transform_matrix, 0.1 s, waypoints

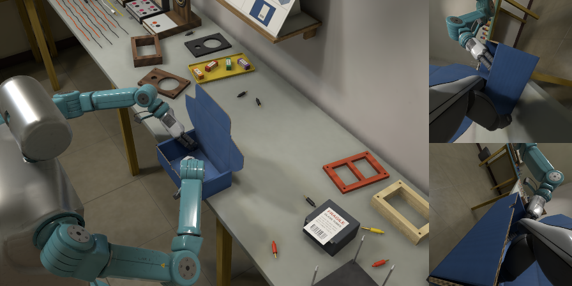R 583 -18 797, 42 -1 -91, 9 100 4, 66, tips 12 6 124, 19 87 125, 4 87 125. L 633 141 810, 51 -9 -86, 2 100 -9, 37, tips 15 -28 124, 21 -81 125, 4 -79 126. Base. Camera 96 -887 1969, 38 59 -71, 84 -54 -1
right matrix: -0.904 0.092 0.418 0.583 0.099 0.995 -0.005 -0.018 -0.416 0.037 -0.909 0.797; gripper: 0.066; thumb: 0.012 0.006 0.124; index: 0.019 0.087 0.125; middle: 0.004 0.087 0.125
left matrix: -0.862 0.016 0.506 0.633 -0.032 0.996 -0.087 0.141 -0.505 -0.091 -0.858 0.810; gripper: 0.037; thumb: 0.015 -0.028 0.124; index: 0.021 -0.081 0.125; middle: 0.004 -0.079 0.126
base: 0.000 0.000 0.000

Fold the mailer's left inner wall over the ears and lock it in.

right matrix: -0.908 0.090 0.409 0.584 0.093 0.996 -0.013 -0.020 -0.409 0.027 -0.912 0.785; thumb: 0.015 0.008 0.125; index: 0.021 0.087 0.126
left matrix: -0.867 0.008 0.498 0.636 -0.039 0.996 -0.084 0.144 -0.497 -0.093 -0.863 0.806; gripper: 0.034; thumb: 0.015 -0.029 0.124; index: 0.022 -0.079 0.125; middle: 0.004 -0.078 0.125
